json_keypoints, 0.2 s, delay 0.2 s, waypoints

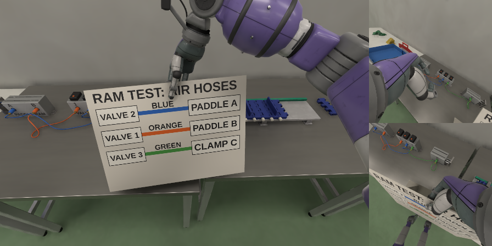R 458 -114 312, -56 46 -69, 76 -4 -65, 0, tips 16 39 123, 22 51 124, 5 50 123, -12 49 121. L 472 313 424, 41 -58 -71, -82 -57 0, 14, tips 17 -27 106, 17 -68 108, 7 -44 75, -10 -40 66. Base. Head -20 47. Camera 118 -27 576, 64 -23 -73, -34 -94 0
{"right": {"points": [525.7, -169.5, 394.6, 450.7, -113.7, 318.6, 466.0, -114.4, 305.7], "thumb": [15.6, 38.6, 123.1], "index": [21.5, 50.7, 124.5], "middle": [4.7, 50.3, 123.2], "ring": [-12.2, 49.1, 120.8]}, "left": {"points": [423.7, 382.8, 508.7, 458.2, 303.1, 424.1, 486.4, 322.8, 424.1], "thumb": [17.5, -26.5, 106.1], "index": [17.0, -68.2, 108.0], "middle": [6.6, -43.7, 74.8], "ring": [-9.9, -40.3, 65.8]}, "base": [0.0, 0.0, 0.000], "head": [-0.350, 0.820]}

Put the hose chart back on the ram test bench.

{"right": {"points": [525.7, -171.1, 395.4, 451.3, -114.7, 319.4, 466.5, -115.6, 306.4], "thumb": [20.9, 76.1, 100.6], "index": [18.8, 27.6, 110.6], "middle": [4.4, 42.0, 119.0], "ring": [-11.5, 44.2, 118.3]}, "left": {"points": [425.1, 382.5, 508.5, 459.9, 303.1, 423.7, 488.1, 323.1, 423.6], "thumb": [17.0, -25.9, 106.6], "index": [16.7, -68.1, 107.9], "ring": [-10.1, -40.8, 64.8]}, "base": [42.6, 55.8, 0.005]}
